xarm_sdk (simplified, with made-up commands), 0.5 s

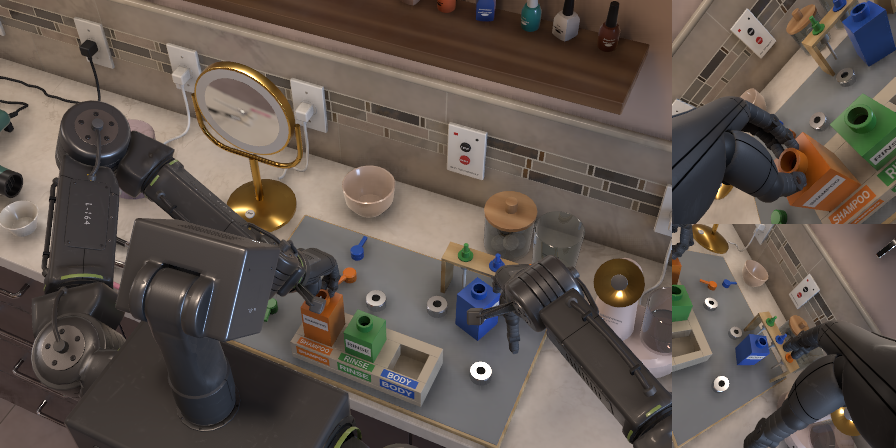R 420 -219 1134, 0 0 -100, 87 50 0, 81, tips 13 -11 103, 20 89 104, 5 90 105, -8 33 56, -18 33 51. L 424 82 1009, 2 2 -100, -99 10 -2, 19, tips 13 -21 104, 21 -52 105, 5 -54 104, -8 -36 47, -18 -35 42. Base. Camera -331 -415 2192, 57 34 -75, 46 -89 -6
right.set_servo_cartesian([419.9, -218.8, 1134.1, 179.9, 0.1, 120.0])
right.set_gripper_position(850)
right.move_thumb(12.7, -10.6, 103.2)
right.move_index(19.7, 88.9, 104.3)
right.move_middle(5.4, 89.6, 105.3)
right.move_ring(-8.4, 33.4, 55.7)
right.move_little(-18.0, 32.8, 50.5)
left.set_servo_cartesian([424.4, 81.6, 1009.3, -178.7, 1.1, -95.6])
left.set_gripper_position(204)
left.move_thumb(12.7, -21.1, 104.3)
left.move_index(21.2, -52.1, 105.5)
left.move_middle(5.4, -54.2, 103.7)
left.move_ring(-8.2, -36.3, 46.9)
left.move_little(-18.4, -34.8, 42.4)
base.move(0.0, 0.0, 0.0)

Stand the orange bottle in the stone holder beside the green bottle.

right.set_servo_cartesian([419.8, -218.9, 1134.0, 179.9, 0.1, 120.0])
right.move_thumb(12.5, -10.3, 103.3)
right.move_index(19.8, 89.0, 104.3)
right.move_middle(5.5, 89.6, 105.3)
right.move_ring(-8.5, 33.8, 55.9)
right.move_little(-17.8, 32.9, 50.5)
left.set_servo_cartesian([424.5, 82.0, 995.7, -178.7, 1.1, -95.6])
left.set_gripper_position(47)
left.move_thumb(15.0, -35.0, 101.4)
left.move_index(18.7, -40.6, 101.6)
left.move_middle(5.2, -53.5, 103.0)
left.move_ring(-8.2, -36.4, 46.9)
left.move_little(-18.1, -34.9, 42.4)
base.move(0.0, -0.1, 0.0)
